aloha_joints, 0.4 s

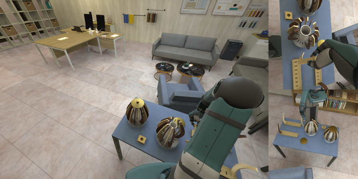R joints 40 31 109 40 -57, 378 -293 1133, -58 -17 -80, 76 23 -60, 6, tips 15 32 124, 16 61 126, 7 44 63. Torso joints 861. Base. Camera 23 168 1820, 75 -4 -66, -6 -100 0
[0.698, 0.541, 1.903, 0.698, -0.991, 0.06, 0.015, 0.032, 0.124, 0.016, 0.061, 0.126, 0.007, 0.044, 0.063, 0.861, 0.000, 0.000, 0.000]

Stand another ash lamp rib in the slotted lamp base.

[0.486, 0.549, 2.018, 0.573, -1.352, 0.00, 0.016, 0.043, 0.120, 0.017, 0.049, 0.122, 0.007, 0.044, 0.064, 0.861, 0.000, 0.000, 0.000]
